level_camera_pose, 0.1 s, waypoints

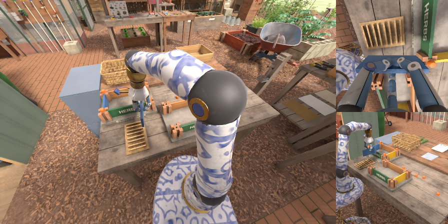R -147 442 389, -12 99 -4, 35 8 94, 5, tips 0 -5 145, 5 4 145, -17 10 147. Base. Camera 642, 0 77 64, 100 0 0
R463611347488599496535508594005t500500500i500500500m500500500 B500500500

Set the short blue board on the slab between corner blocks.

R464610347488599496535508593019t500521486i475485479m528482479 B513442519
